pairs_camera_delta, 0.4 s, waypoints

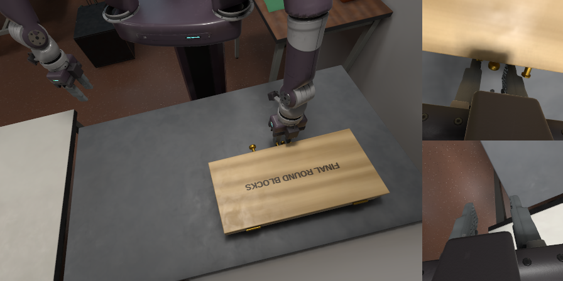R -441 -170 735, 11 46 88, -8 89 -45, 44. L 237 -2 706, 12 52 85, -97 23 -1, 30. Base. Camera 1475, -10 -46 -88

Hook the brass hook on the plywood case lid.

R: position x=+0 y=+0 z=+0 rotation rx=+0.0 ry=+0.1 rz=+0.0 | L: position x=+0 y=+0 z=+1 rotation rx=-0.2 ry=+0.2 rz=+0.0 grip=-19 | base forward=+0 left=+0 turn_left=+0.0
